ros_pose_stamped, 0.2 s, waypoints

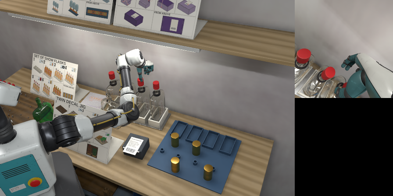R 477 -669 343, 0 -1 -100, 70 -72 0, 57, tips 15 11 124, 24 82 125, 6 82 125, -10 40 66, -21 39 59. Base. Camera -814 -246 1328, 72 -24 -65, -38 -92 -8
pose: {position: {x: 0.4771, y: -0.6690, z: 0.3433}, orientation: {x: 0.927, y: 0.375, z: -0.002, w: 0.002}}
gripper: {position: 0.0566}
thumb: {thumb_x: 0.0151, thumb_y: 0.0108, thumb_z: 0.1240}
index: {index_x: 0.0239, index_y: 0.0823, index_z: 0.1250}
middle: {middle_x: 0.0062, middle_y: 0.0825, middle_z: 0.1251}
ring: {ring_x: -0.0099, ring_y: 0.0401, ring_z: 0.0656}
little: {little_x: -0.0210, little_y: 0.0387, little_z: 0.0594}
base: {forward: 0.0000, left: 0.0000, turn_left: 0.000}

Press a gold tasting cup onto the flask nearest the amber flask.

pose: {position: {x: 0.4664, y: -0.6733, z: 0.3402}, orientation: {x: 0.891, y: 0.455, z: -0.002, w: 0.002}}
gripper: {position: 0.0571}
thumb: {thumb_x: 0.0153, thumb_y: 0.0102, thumb_z: 0.1240}
index: {index_x: 0.0239, index_y: 0.0825, index_z: 0.1250}
middle: {middle_x: 0.0062, middle_y: 0.0826, middle_z: 0.1252}
ring: {ring_x: -0.0100, ring_y: 0.0404, ring_z: 0.0652}
little: {little_x: -0.0210, little_y: 0.0390, little_z: 0.0586}
base: {forward: 0.0000, left: -0.0001, turn_left: 0.000}
